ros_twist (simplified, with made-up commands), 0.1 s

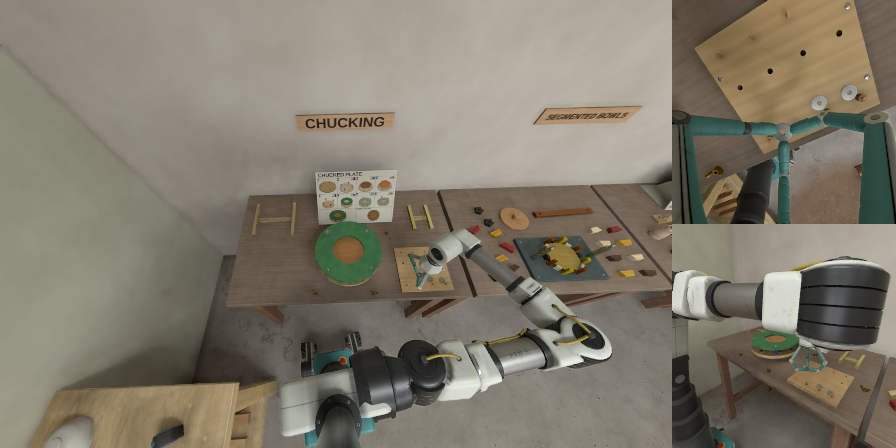R 345 -433 35, 1 0 -100, -90 -43 -1, 19, tips 0 -16 167, 14 8 167, -14 8 167. Base. Head -10 58. Camera 86 -23 1007, 52 -9 -85, -17 -98 -1

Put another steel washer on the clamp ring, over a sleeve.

twist: {linear: {x: 0.036, y: 0.224, z: 0.102}, angular: {x: 0.00, y: 0.00, z: 0.00}}
gripper: {position: 0.004}
thumb: {thumb_x: 0.000, thumb_y: 0.012, thumb_z: -0.012}
index: {index_x: -0.010, index_y: 0.001, index_z: -0.010}
middle: {middle_x: 0.011, middle_y: -0.007, middle_z: -0.009}
cmd_vel: {linear: {x: 0.000, y: 0.000}, angular: {z: 0.00}}
head: {pan: 0.00, tilt: 0.00}
